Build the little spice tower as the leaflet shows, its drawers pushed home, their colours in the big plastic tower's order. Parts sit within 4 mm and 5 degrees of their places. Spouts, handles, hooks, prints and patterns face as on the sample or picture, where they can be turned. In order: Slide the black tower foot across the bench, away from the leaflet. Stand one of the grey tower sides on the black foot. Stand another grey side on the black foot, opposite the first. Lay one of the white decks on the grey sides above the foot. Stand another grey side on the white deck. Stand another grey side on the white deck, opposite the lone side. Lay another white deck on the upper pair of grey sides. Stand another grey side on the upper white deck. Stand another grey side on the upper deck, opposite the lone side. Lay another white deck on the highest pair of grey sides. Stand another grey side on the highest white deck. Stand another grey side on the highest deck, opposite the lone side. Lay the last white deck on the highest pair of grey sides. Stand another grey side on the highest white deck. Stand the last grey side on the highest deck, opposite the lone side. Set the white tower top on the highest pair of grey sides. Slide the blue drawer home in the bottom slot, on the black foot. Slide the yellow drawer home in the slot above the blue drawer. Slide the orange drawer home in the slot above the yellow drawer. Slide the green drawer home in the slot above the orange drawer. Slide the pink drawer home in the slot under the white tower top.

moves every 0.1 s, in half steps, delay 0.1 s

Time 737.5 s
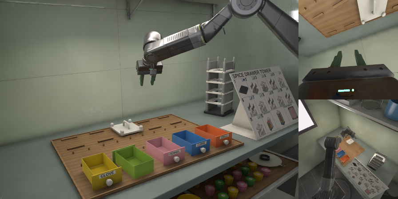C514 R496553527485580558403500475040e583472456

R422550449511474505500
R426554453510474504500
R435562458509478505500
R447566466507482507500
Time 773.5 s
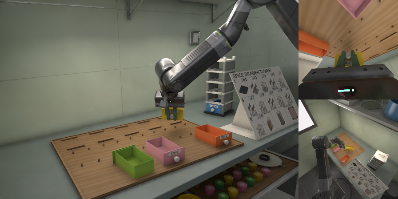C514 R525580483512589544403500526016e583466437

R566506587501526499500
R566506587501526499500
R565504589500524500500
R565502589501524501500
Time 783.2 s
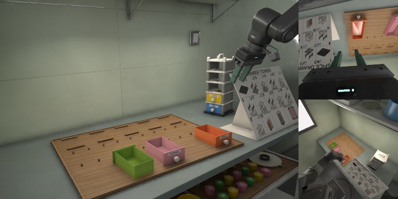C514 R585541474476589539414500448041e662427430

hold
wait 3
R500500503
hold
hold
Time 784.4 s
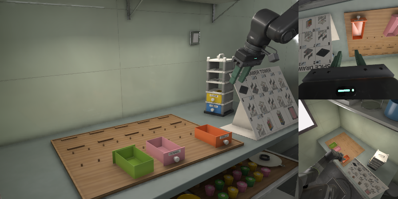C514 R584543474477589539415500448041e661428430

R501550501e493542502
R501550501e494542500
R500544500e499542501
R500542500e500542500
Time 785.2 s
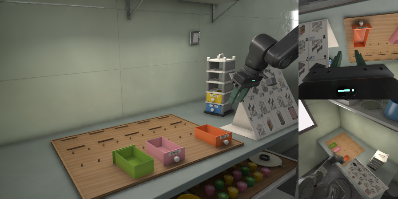C514 R584563474477589539415500448041e660447430

R500534500e506540500
R501522501e516534498
hold
hold
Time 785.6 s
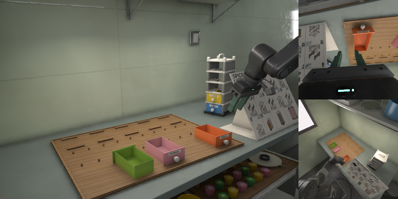C514 R584570474477589539415500448041e661456430

hold
hold
hold
R493480487
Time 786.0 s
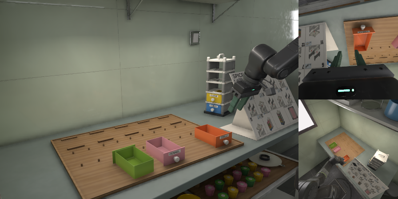C514 R585570474477589539415500448041e662456430

R481466471
R467486447
R458522433
R463556443499500501500
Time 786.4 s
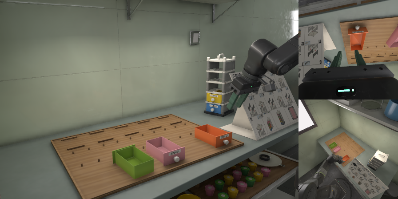C514 R581566467477589539415500448041e663456429

R475574463
R488566481
R497548492
R503526497
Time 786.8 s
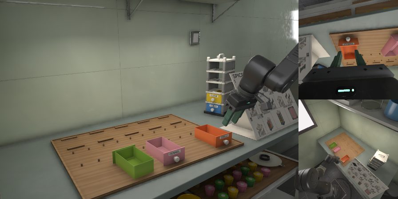C514 R574579458476589539414500448041e646458428

hold
R501500501
hold
hold
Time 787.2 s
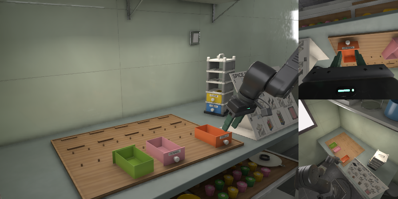C514 R574583458476589539415500448041e643458428

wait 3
R499518504
R497536506
R497546509
R497546509500498500500
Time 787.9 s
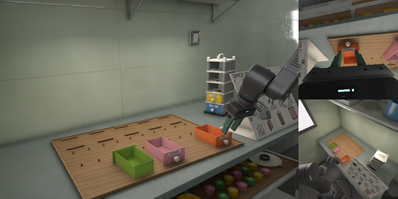C514 R574587458476589539415500448041e638459428

R499544507
R499538504
R500532503
R500526503
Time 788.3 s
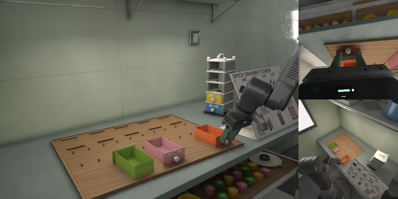C514 R573596460476589539415500447041e627463430

R500514503
R501504501
hold
hold
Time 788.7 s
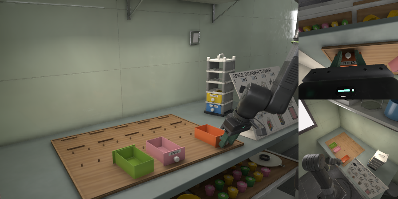C514 R573600460476589538415500447041e623465432

R501498501500500500460
hold
hold
R501500499
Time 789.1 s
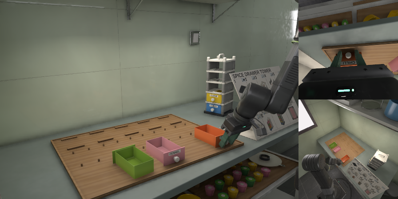C514 R573600460476589538415500447041e623465432

hold
hold
hold
hold
R500472503
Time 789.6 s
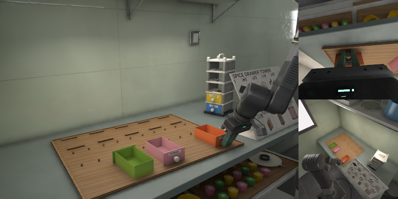C514 R573600460476589538415500447016e623465432

R499446507500502500500
R495432528501508501500
R489430553501514501500
R488442568500524500500
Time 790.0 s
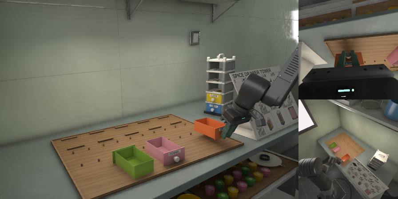C514 R572591463477589539414499450016e632461430

R487456573501532499500
R485468574501534499500
R487476573503536500500
R488480568503536500500
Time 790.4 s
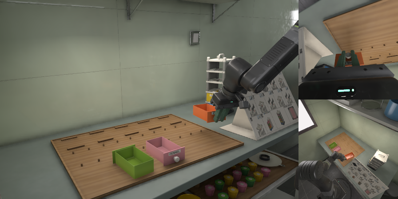C514 R569580478486590542405500469016e635460433

R489482564501536501500
R488484563501534501500
R491486563501534499500
R492488561501534499500
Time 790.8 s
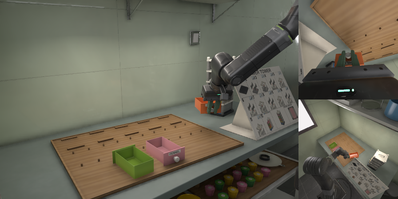C514 R566577493498589545400499496016e629463438

R492490561501534501500
R493490560501534501500
R495488561501534499500
R496486562501534499500
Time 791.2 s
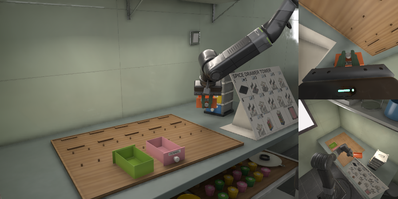C514 R564575506510589544403500522016e621467444

R500486564501534501500
R503486566501534501500
R503486569500534500500
R502486571501534499500
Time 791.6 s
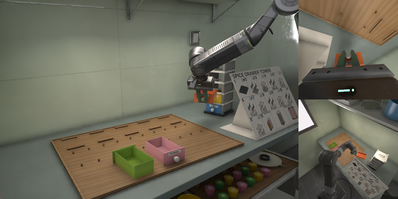C514 R563572521521589540412500548016e615472453

R502486568503530500500
R502486557501522501500
R503490541500514500500
R502494521501508499500
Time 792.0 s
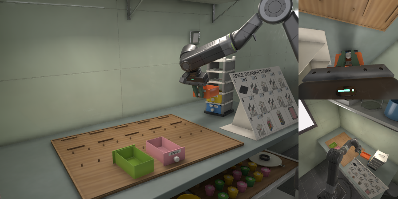C514 R563569535530589534425500566016e610478462

hold
hold
hold
hold
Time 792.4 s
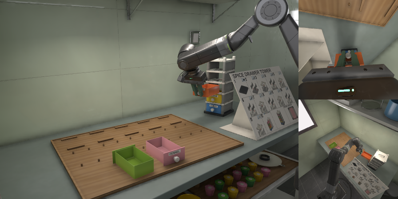C514 R563569538531589533427500569016e608479464

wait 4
R504496498
hold
hold
hold
R506500505
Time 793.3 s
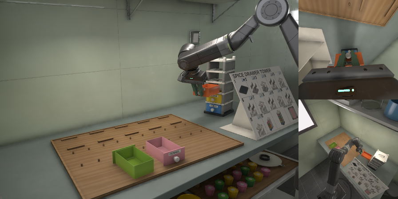C514 R564569538531589533427500569016e609479464

R513500512501500499500
R517500514
R516498512501500499500
R515498514
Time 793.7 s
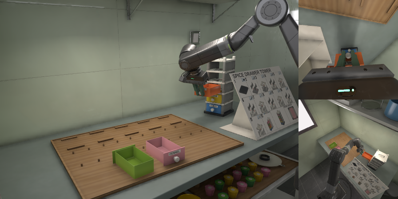C514 R566569541532589533427500569016e609479465

R515498514
R516498512
R516498512
R516500512
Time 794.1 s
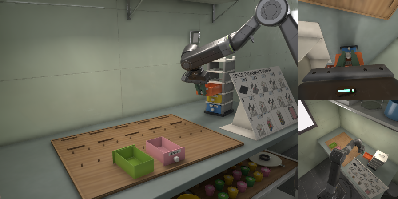C514 R569569544532588534427500569017e610479466

R517500514
hold
R507498504
hold
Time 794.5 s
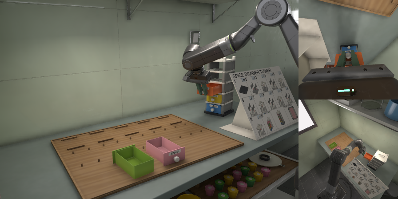C514 R571569546532589534427500569016e611479467

hold
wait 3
R517500514
R529500527
R536500534
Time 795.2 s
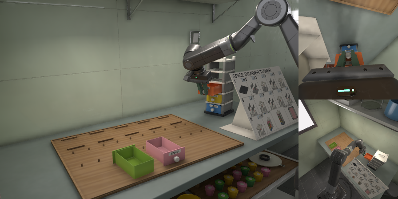C514 R572569548532588534427500569016e612479468

R539500537
R539498537503500500500
R539498537
R539498537
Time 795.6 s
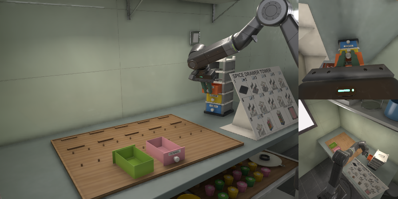C514 R580569555532588534427500569017e615479471

R538500536
R529500527
R522500521
R519500515
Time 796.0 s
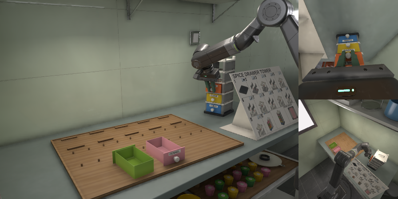C514 R586569562532588534427499569016e617479475

R517500514
hold
hold
hold
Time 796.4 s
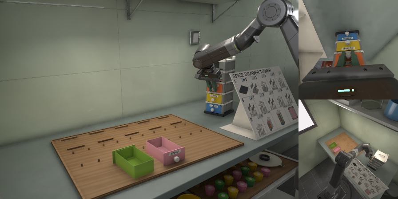C514 R588569564532588535427499569016e618479476

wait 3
R506498500500500500524
hold
R503498500
R501496499
R501498499
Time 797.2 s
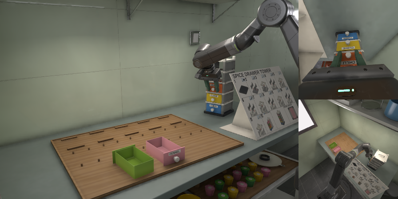C514 R588569564532588534427499569040e618479476

hold
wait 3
R487482482
R469466466
R456462456
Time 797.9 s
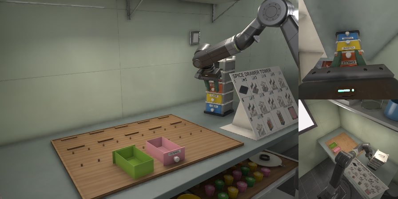C514 R587568563532588534427500569040e618479475

R452472458500498500500
R452484466500482500500
R455494474500462500500
R455502477500448500500
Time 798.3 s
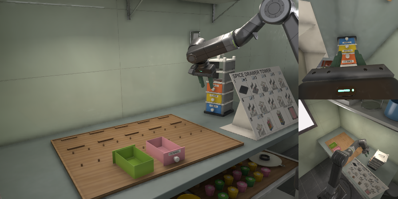C514 R576562554530588536423499564040e616477469

R453506477499440501500
R451508476499436501500
R454508476500436500500
R455512477500436500500
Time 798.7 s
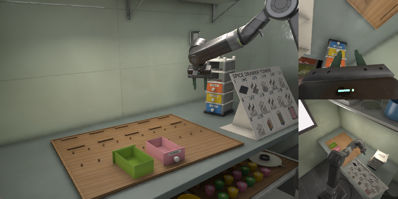C514 R565563549512588545403500525040e618474463

R457512479499436501500
R461510477499436501500
R463510476500436500500
R464510474500436500500
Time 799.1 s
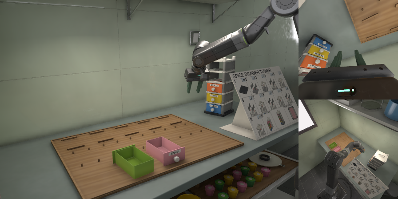C514 R555566544489589545403500476040e620471460

R465510473500436500500
R468510473499436501500
R469510471499436501500
R471510470500436500500
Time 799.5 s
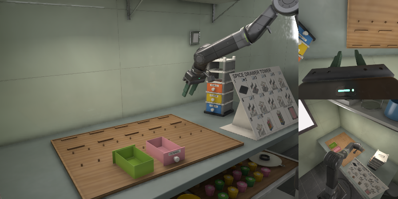C514 R547569538469589534426500433040e621471460

R474510467500436500500
R475510465500436500500
R476508464500436500500
R479506461500434500500
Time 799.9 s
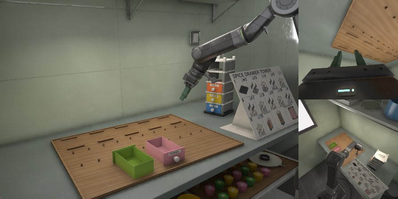C514 R541571531456589516465500406040e620472463

R482506461500434500500
R485506461500436500500
R486506459500436500500
R487504458500436500500
